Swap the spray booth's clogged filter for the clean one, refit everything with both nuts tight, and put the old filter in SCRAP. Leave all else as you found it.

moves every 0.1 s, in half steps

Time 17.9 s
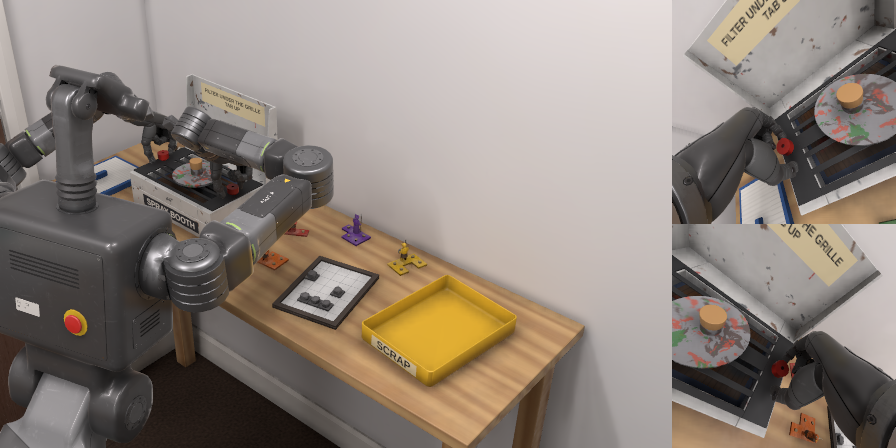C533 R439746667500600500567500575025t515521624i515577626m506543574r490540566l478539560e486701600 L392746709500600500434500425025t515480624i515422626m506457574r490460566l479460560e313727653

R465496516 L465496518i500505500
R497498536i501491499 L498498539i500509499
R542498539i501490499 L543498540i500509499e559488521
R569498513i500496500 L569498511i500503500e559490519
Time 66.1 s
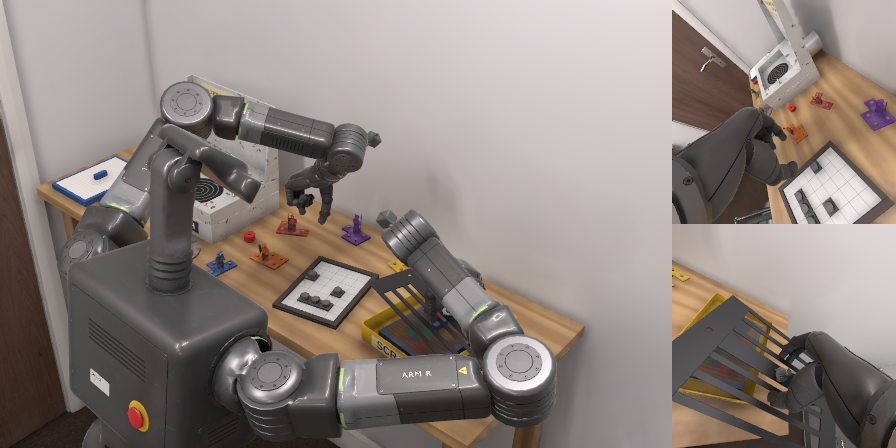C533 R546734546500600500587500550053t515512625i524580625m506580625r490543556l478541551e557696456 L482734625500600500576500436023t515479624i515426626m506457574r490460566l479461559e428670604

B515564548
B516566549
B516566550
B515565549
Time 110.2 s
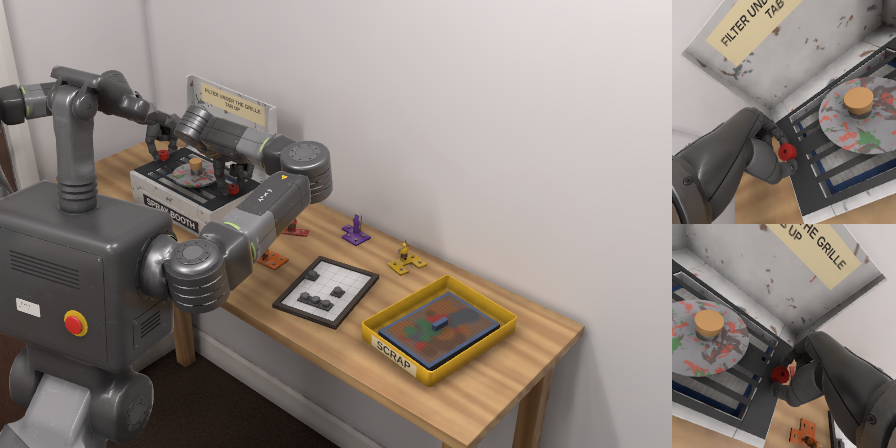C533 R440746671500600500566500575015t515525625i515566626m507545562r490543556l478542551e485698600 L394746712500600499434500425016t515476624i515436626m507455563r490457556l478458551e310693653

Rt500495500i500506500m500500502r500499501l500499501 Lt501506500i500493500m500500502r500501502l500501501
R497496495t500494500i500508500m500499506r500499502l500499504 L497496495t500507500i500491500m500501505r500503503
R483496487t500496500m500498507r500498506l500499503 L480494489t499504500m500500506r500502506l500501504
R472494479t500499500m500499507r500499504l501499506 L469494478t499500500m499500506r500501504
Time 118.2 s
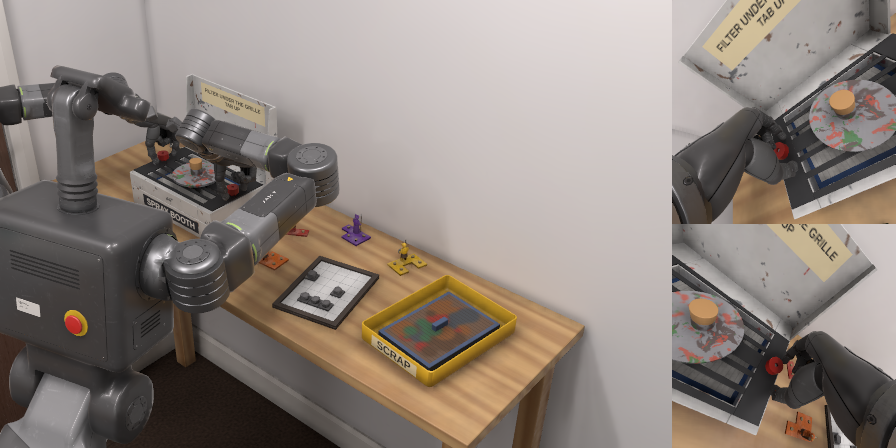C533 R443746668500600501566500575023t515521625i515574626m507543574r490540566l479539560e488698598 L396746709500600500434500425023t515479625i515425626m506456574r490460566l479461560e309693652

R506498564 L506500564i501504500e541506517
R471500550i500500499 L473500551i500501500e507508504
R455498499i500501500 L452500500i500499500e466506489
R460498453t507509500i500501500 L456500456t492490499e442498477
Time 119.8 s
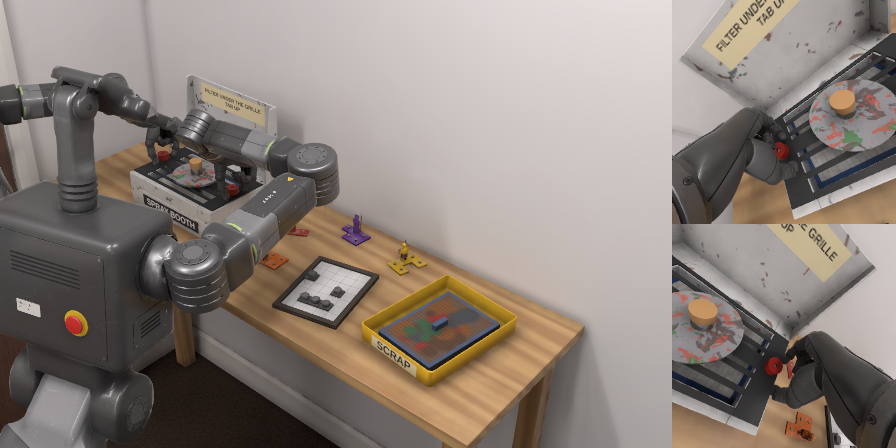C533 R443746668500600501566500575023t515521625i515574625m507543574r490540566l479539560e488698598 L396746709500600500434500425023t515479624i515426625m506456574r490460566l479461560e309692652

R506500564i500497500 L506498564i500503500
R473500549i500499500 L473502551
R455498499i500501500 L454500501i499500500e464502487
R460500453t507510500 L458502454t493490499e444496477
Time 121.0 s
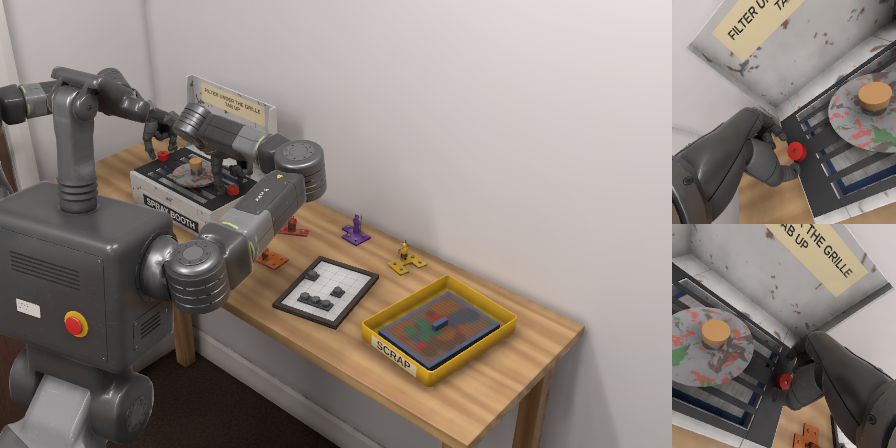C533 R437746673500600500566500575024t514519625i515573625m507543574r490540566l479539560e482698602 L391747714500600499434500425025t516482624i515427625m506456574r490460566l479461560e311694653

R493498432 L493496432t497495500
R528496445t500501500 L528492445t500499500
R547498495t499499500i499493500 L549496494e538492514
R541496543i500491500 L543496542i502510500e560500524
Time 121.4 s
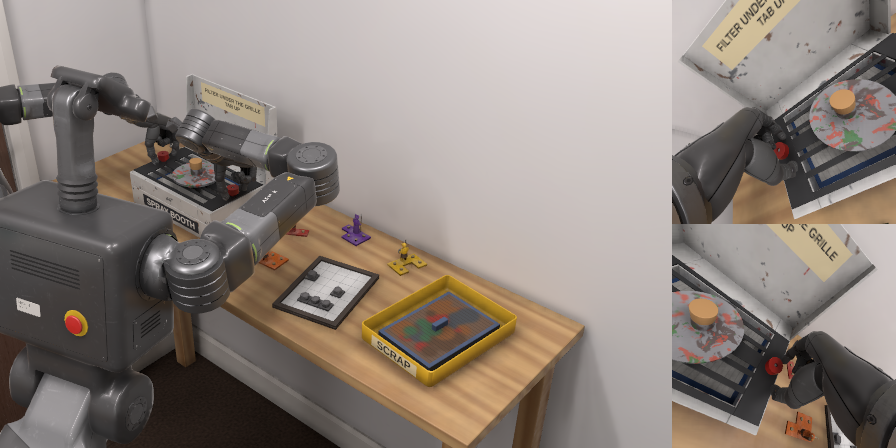C533 R443746668500600501566500575023t515521625i515574626m507543574r490540566l479539560e488698598 L396746709500600500434500425024t515479624i515425625m506456574r490460566l479461560e309692652

R506498564i500497500 L506498564i501504500e541506517
R473502549i500499500 L473502549i500501500
R455500499t505505500i500501500 L452500500
R460500453t507509500 L458502454t492490499i500499500
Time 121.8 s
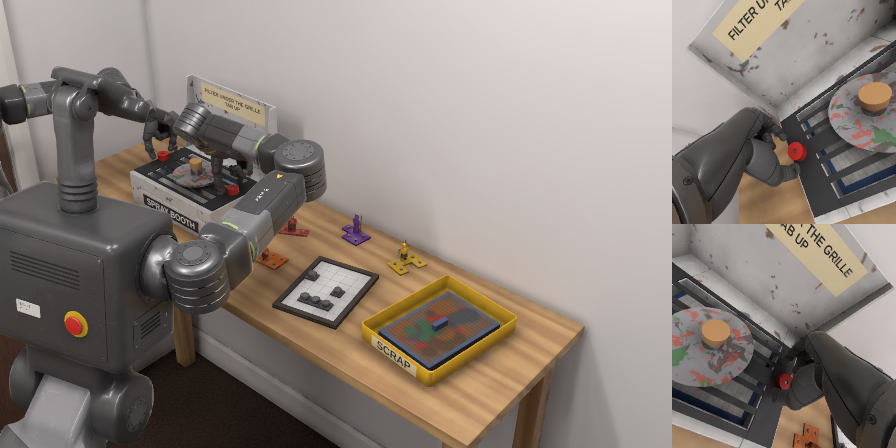C533 R437747673500600500566500575024t514519625i515573626m507543574r490540566l479539560e482698602 L391747714500600499434499425025t516481624i515427625m506456574r490460566l479461560e311694653

R493496432 L493498432
R528494445t500501500 L528492445t500499500
R549498494i499493499 L549494494i501506500
R543496542t499499500i499489499 L546494539i502510499e560500524
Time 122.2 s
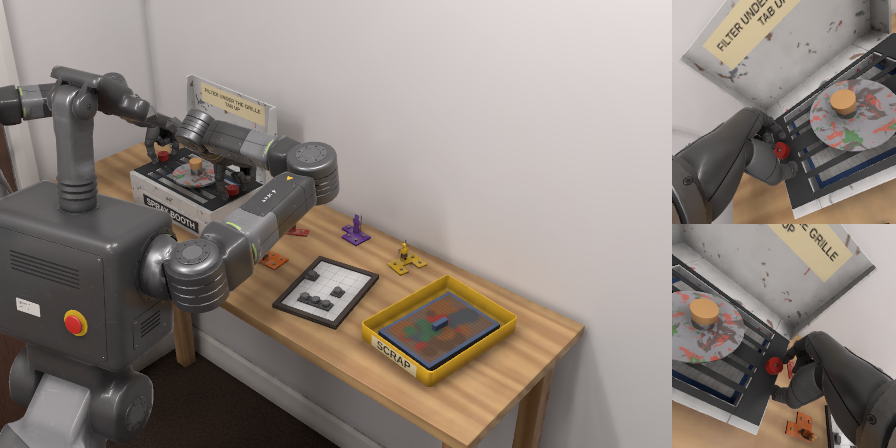C533 R443746667500600501566500575023t515521625i515574625m507543574r490540566l479539560e488698598 L396746709500600500434500425023t515479624i515426626m506456574r490460566l479461560e309693653

R508498564i500497500 L506498564i500504499e541506517
R475502551498498500500 L475502551500498500500i500501500e511504505
R471502509500488498500t505505500i500501500 L470504511502486499500i500499501
R484504475502472500500t512509500 L483506477502470499500t491491499i500499500
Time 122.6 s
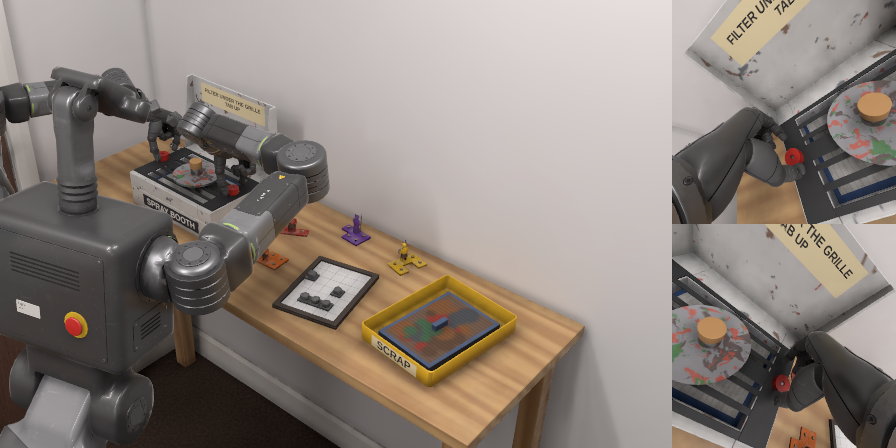C533 R440746673500600499562500579026t512517625i515573626m507543574r490540566l479539560e483698601 L394746715500600500439500421028t520484625i515427626m506456574r490460566l479461560e313693654

R499502471502446500500t509509500 L492504473500446500500t489490499
R504498483502422500500t502502500 L503496482500424500500t496495500
R504496491502410500500t499499500 L506492491502410500500t499500500
R501496494500414502500t498498500 L503496495501414502500t501502500e565472512
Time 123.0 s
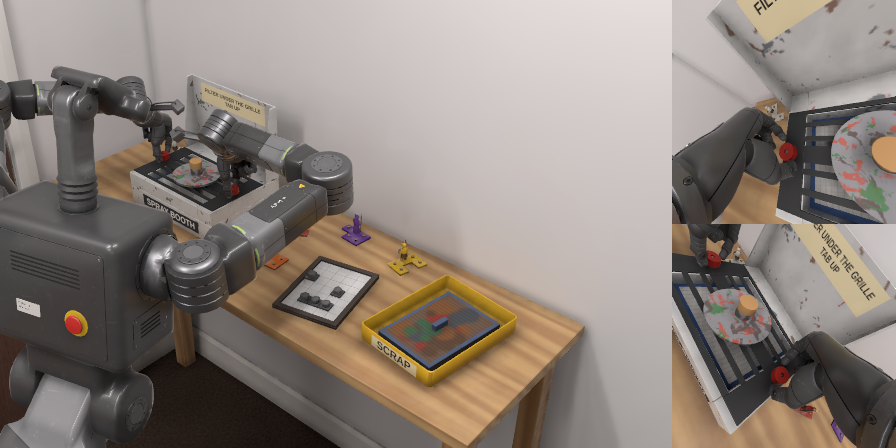C533 R440747671500600500512500599022t516521624i515573625m507543574r490540566l479539560e495700593 L393747712501600500489500401022t514478624i515427625m506456574r490460566l479461560e316689654

R500496498500444500500e526522478 L500496498501444502500
R500496500502478500500 L498496500500476500500t501501500
hold
L499498498500500500500
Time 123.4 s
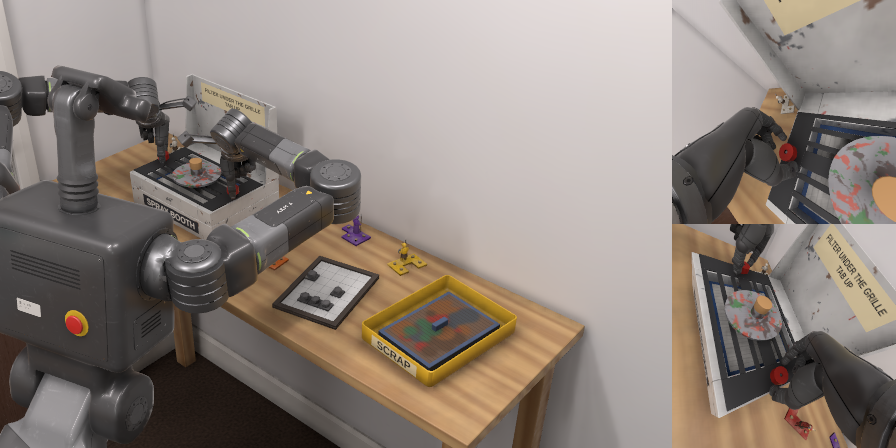C533 R440747671500600500494500600023t515520624i515573625m507543574r490540566l479539560e498703590 L393747712501600500507500400023t515479624i515427625m506456574r490460566l479461560e322686655

Rt500503500i500497500 L501498496t501498500i500502500
Rt500505500i500495500 Lt500496500i499504500
Rt500505500i500495500 Lt500496500i500504500
Rt500504500i500495500 Lt500496500i500504500
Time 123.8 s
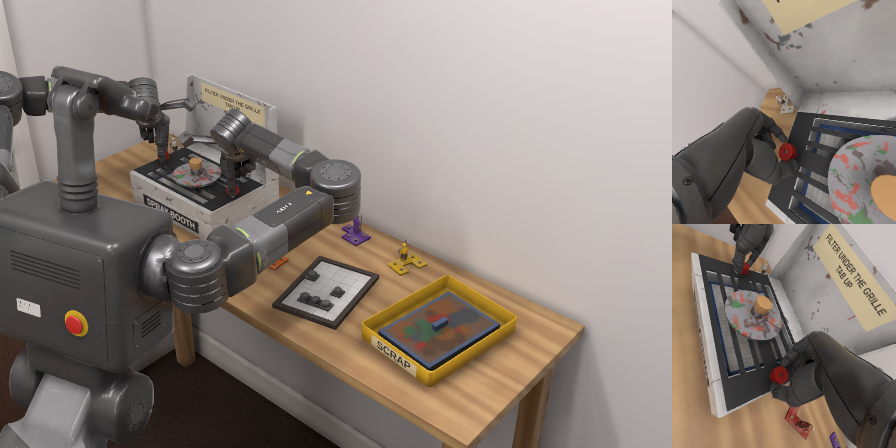C533 R440747671500600500495500600016t516524625i515568626m507543574r490540566l479539560e498703590 L393747712500600500506500400018t515476624i515430625m506456574r490460566l479461560e322686655

Rt499500500i500495500 Lt500500501i500504500
Ri500495500 Lt500502500i500504500
Ri500494500 Li500504500
Rt500505499i500496499 Li500504500
Rt501512497i502490496m500500498r500500498l500500498 Li500504500
Rt501518495i502485494m500500497r500500497 Li500504500
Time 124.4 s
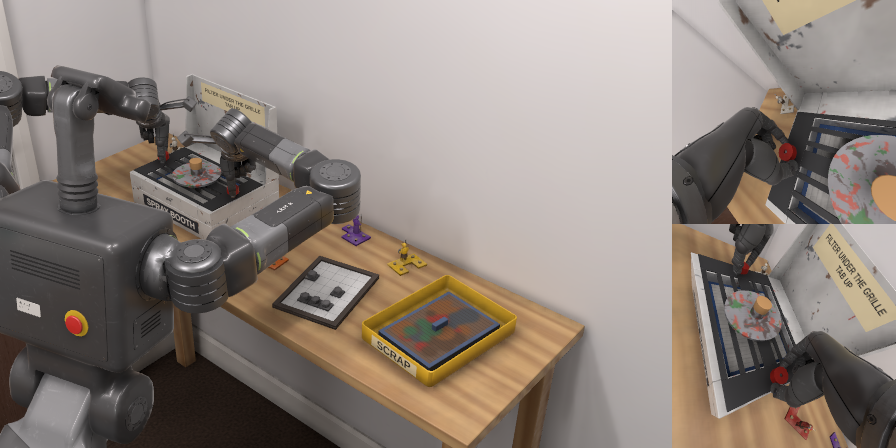C533 R440747671500600500495500600013t515525624i515563625m507544573r490540565l479539559e498703590 L393747712500600500506500400017t515478624i515436625m506456574r490460566l479461560e323686655

Rm500500497l501500497 Lt500499500i500501500
Rt500514497i502487496m500500497r500500497 Lt501494499i501505498m500500499l500500499
Rt501516496i503486495m500500497r500500497l501501497 Lt501487497i502511496m500500497r500500497l500500497
Rt501518495i503484494m500500497r500500497 Lt501484496i502515495l501500497
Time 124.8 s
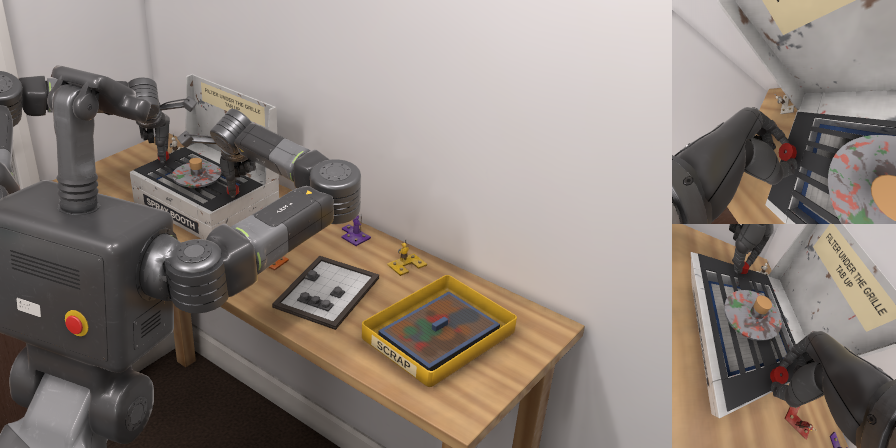C533 R440747671500600500495500600012t516526624i515563625m507544569r490540561l479539556e498703590 L393747712500600500506500400014t515475624i516438625m506456573r490460565l479461558e322686655

Ri503483494m500500497r500500497l500500498 Lt501488498i501511497m500500497r500500497
Rm500500497r500500497l500500498 Li501512497m500500497r500500497l501499498
R500498498500502500500m500500497l500500498 L499496498500504500500i502512496m500500497l500500498
R499498498500522500500 L499498498500524500500t501488497i502513496m500500497r500500497l500500498
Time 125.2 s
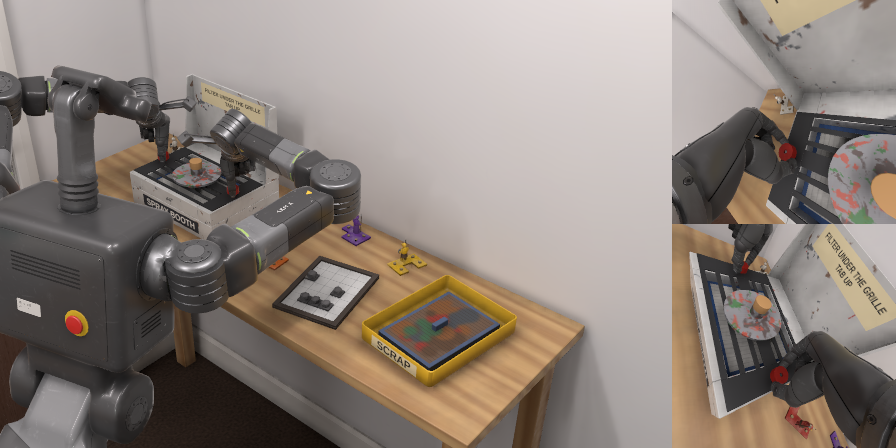C533 R440747671500600500497500600012t516526624i516563625m507544565r491540558l479540553e498703590 L393747712500600500503500400013t515475624i516438625m506456569r491460561l479460555e322686655

R499498498500546500500m500501498r499501499l500501499 L499498498500546500500t501487497m500500497r500500497l500500498
R499498498500558500500t501515496i502486496l500501499 L499498498500558500500m500500497l500499498
R500498498500560500500t504517496i502484495m500501498 L500498498500560500500t499489497i502511496m500500497r499499498l500499498
R500498498500560500500t506517495r500501499l500501499 L501496496500560500500t496488497i502513496m500500497
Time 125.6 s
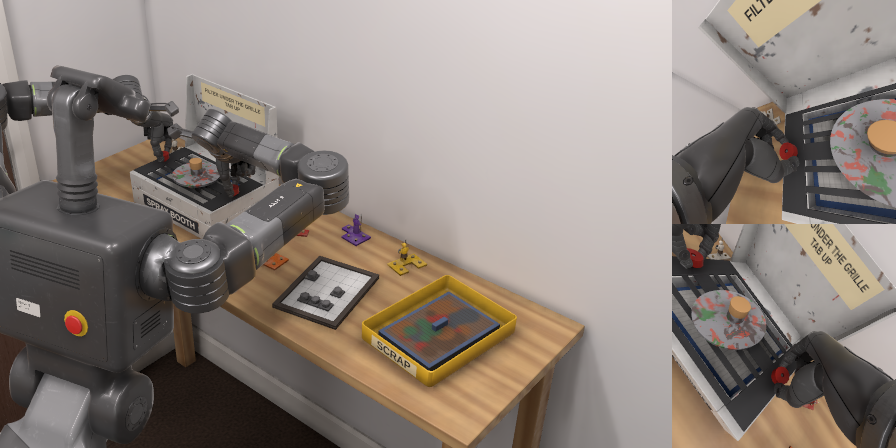C533 R440747671500600500537500593011t510527624i517562625m507545563r490541557l479541552e493700595 L393747712500600500464499407012t520474624i515438625m506456565r490460558l479459552e315689654

R503498497500560500500 L501496496500562500500t495487496i503515494r500499499l500499499e476514496
R501496496500560500500t510518495r500502499 L500498498500562500500t494485496i503517494m500499498r500499499l500499499
R501496496500558500500 L500496498500558498500i503518494
R501496496500544500500 L501496496502544499500r500499499
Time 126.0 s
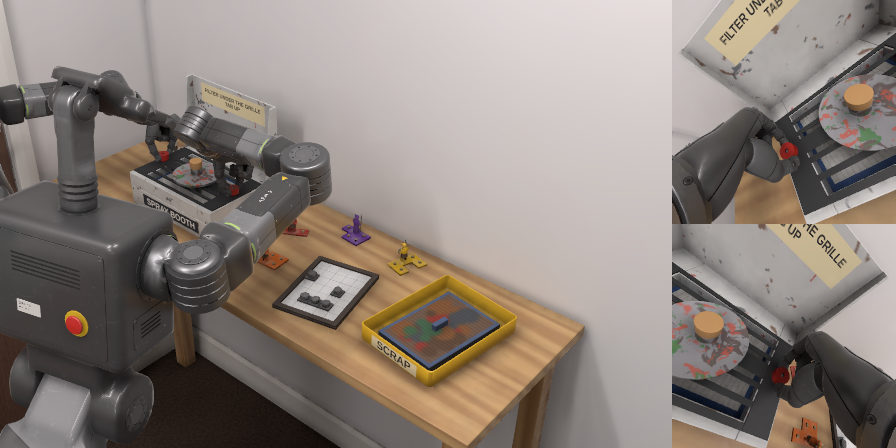C533 R440747671500600500571500571011t509528623i517562625m507545562r490543556l478542551e484699601 L393747712500600499430500429012t521473624i515438625m506455563r490459557l478458551e310693653

R501498496500530500500t512517496 L501496496502530500500t492485496r500499499
R501498496498524500500 L501496496500524500500
R501498496498522500500t514518495 L501498496500522500500t489486495i503518493r499499499
R501498496500520500500 L501498496500522500500
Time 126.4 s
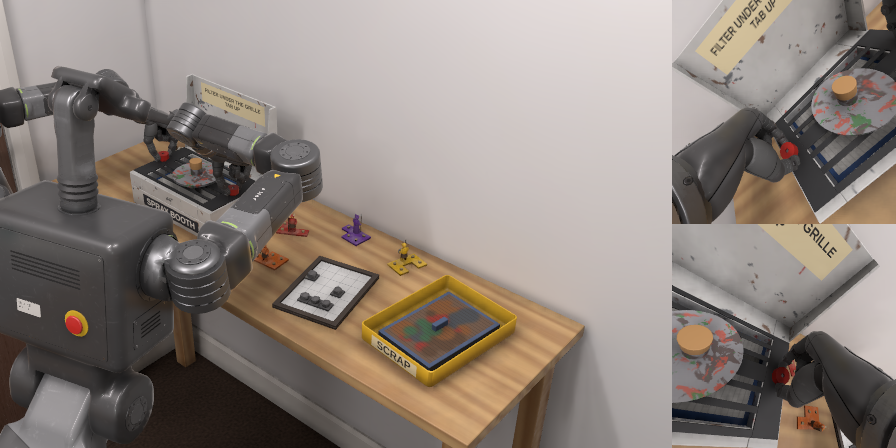C533 R440747671500600500581500558011t509528623i517562625m507545562r490543556l478542551e480699603 L393747712500600500419500442011t521473624i515438625m506455563r490458556l478458551e309696653

R501498496500518500500e482490508 L501498496500520500500
R501498496500498500500t515518495e500502500 L501496496500498500500
Lt487486496
hold
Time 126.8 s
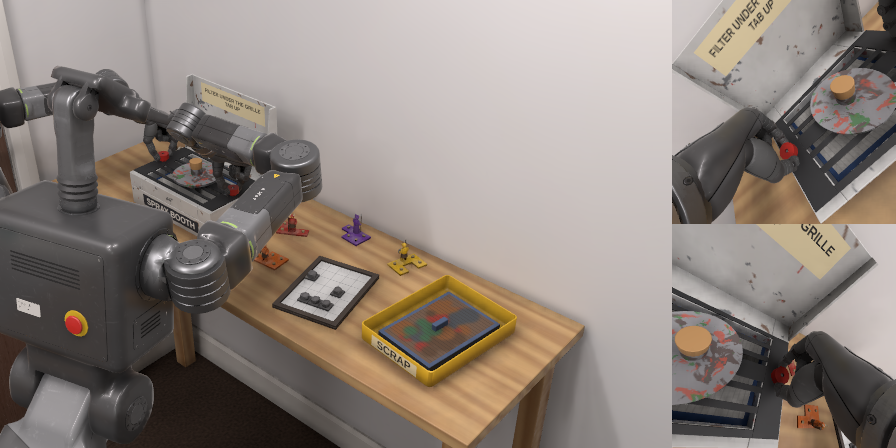C533 R440747671500600500581500558011t510528624i517562625m507545562r490543556l478542551e480699603 L394747712500600500419500442012t520473624i515438625m506455563r490457556l478458551e310696653

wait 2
Rt512515496i500487495 L500498498t493488497i503516495
R500500498t506506499i500495498 Lt496495499i501507498
R500498498t500499500i501500500 Lt500501500i500499500
Rt500499500i501501500 Li500499500
Rt500499500i500501500 L501498496t499501500i500498500
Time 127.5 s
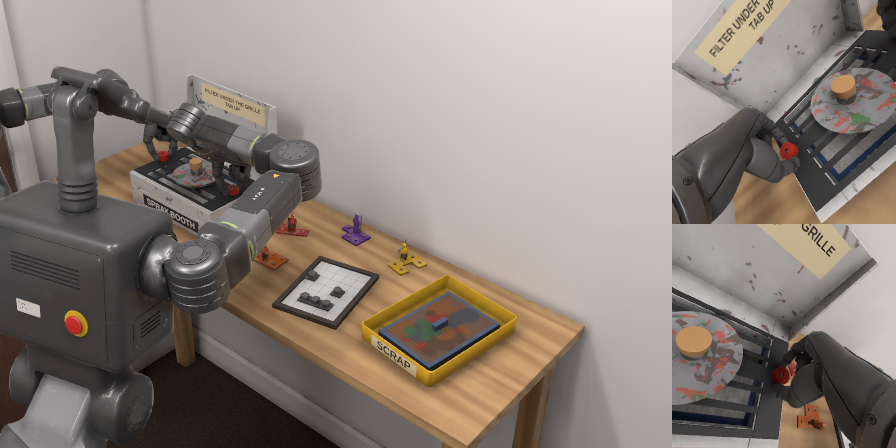C533 R440747671500600500582500558014t510526624i518564625m507545562r490543556l478542551e479699604 L393747712500600500419500442015t520475624i515436625m506455563r490457556l478458551e310696653

Rt501498500i500502500 Lt499502500i500498500
Rt501496500i500505500m500500501 L501496496t499504500i500495500m500500501r500500501
R501494496t503490500i499512500m500499505r500499502l501498503 L500494498t498510500i500488500m500500502r500503503l500502504
R501480496t503487500i498516500m500499506r500498506l500498505 L500478498t497514500i500484500m500502507r500502506l500501503
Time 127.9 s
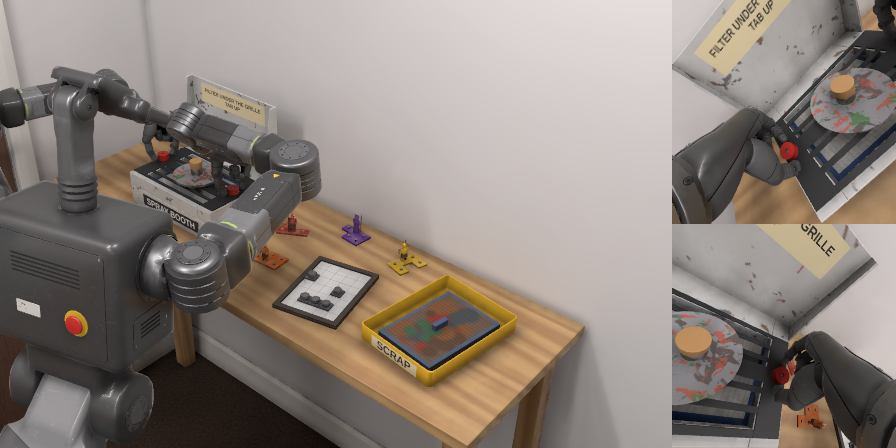C533 R440746671500600500582500558025t512518624i517573625m507544566r490542557l479540553e479699604 L393746712500600500418500442026t519482624i515427625m506455564r490459558l478460553e310696653

R500460498t503488500i498514500m499500506r500499504l500499504 L501460496t497512500i500486500m500502508r500501504l501501506
R499444496500496500500m499500506r500497504l500500502e496452493 L498444493500494500500t497506500m500501507r500499505l501501504
R493432488500490500500t502497500m500499505r500498504l500500502e499442487 L493434488500488500500m500500505l501501504
R479426470500482500500m500499504e502444484 L478426472502484500500r500500503l500500502
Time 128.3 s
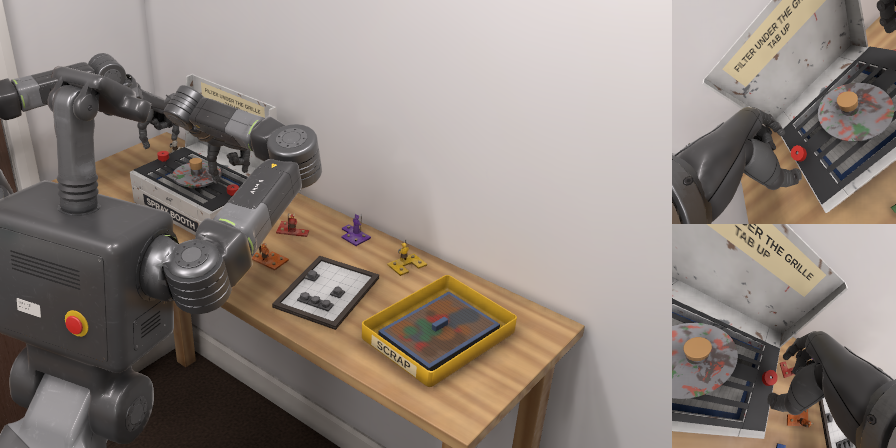C533 R439735669500600500579500561039t515509624i515584625m506543573r490539564l478540557e479691602 L392735711500600500422500438040t515491624i515416625m506457573r490459564l479461559e309692652

R462426453500478500500m500500502e499438481 L464424456502480500500r500500502l500500501
R456432445500480500500r500501501l501500502 L456432447500480500500
R458444448500482500500r500501501e495444478 L456444447500482502500r500500501
R469460461500486500500r500501501e490448481 L467458461500486502500
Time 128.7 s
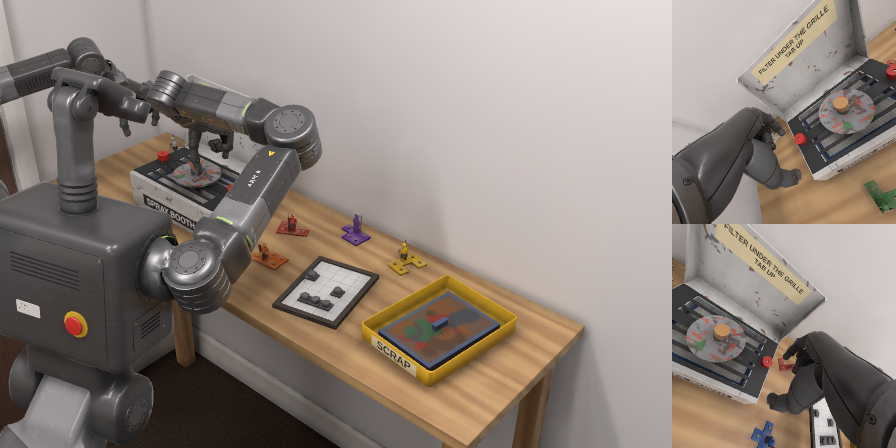C533 R430722659500600500569499572040t515509624i515584625m506544574r490540565l479540559e479679598 L383722701500600501431501428040t515491624i515416625m506457574r490459566l478461559e299687646

R480472474500492500500l500500501e493464486 L480472472500490502500
R491486485500496502500 L491486485
R498496493
hold
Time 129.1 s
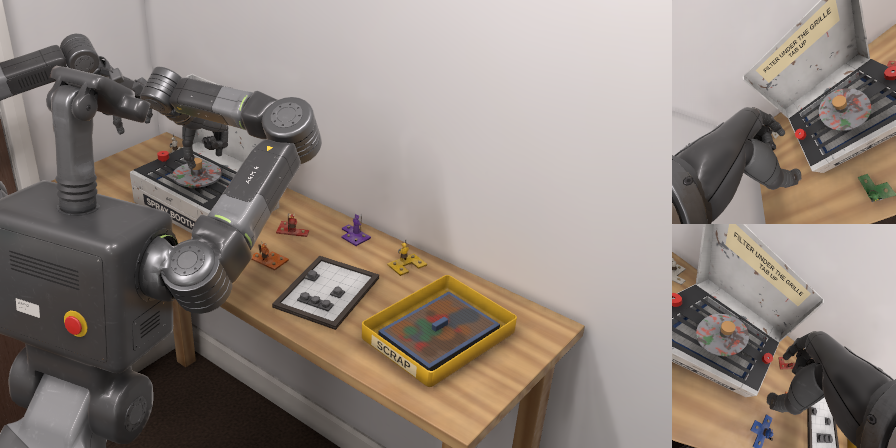C533 R428720657500600500567500574040t515509624i515584625m506544574r490540566l478540559e479674596 L381720699499600500433500426040t515491624i515416625m506457574r490459566l478461559e297686644

hold
hold
hold
hold
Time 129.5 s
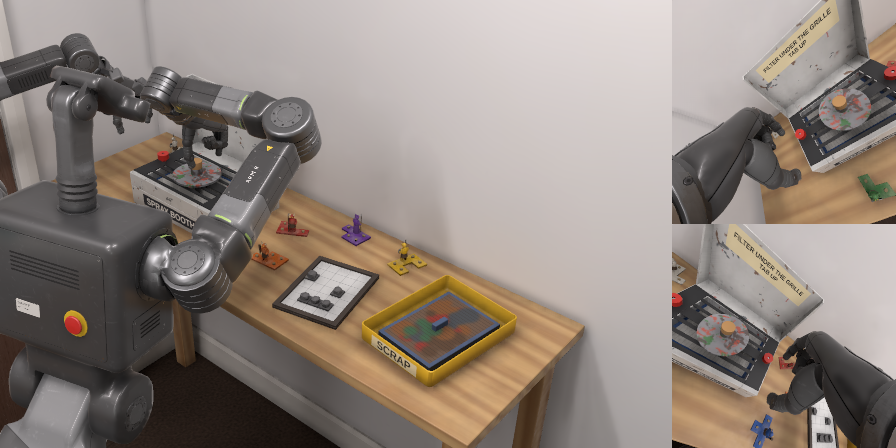C533 R428720657500600500567500574040t515509624i515584625m506544574r490540566l478540559e479674596 L381720698499600500433500426040t515491624i515416625m506457574r490459566l478461559e297686644

hold
hold
hold
hold
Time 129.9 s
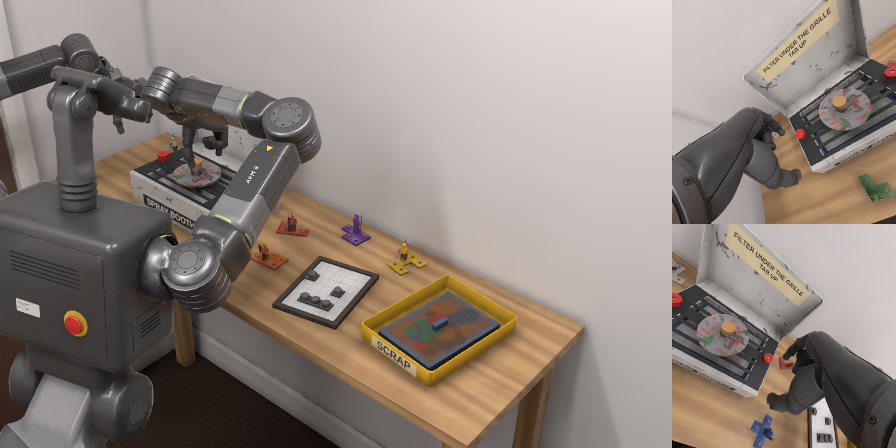C533 R428720657500600500567500574040t515509624i515584625m506544574r490540566l478540559e479674596 L381720699499600500433500426040t515491624i515416625m506457574r490459566l478461559e297686644

hold
hold
hold
hold
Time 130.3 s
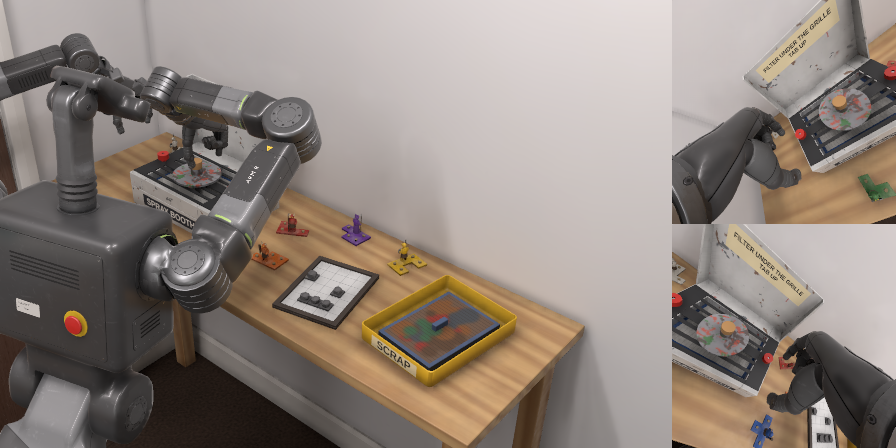C533 R428720657500600500567500574040t515509624i515584625m506544574r490540566l478540559e479674596 L381720699499600500433500426040t515491624i515416625m506457574r490459566l478461559e297686644

done
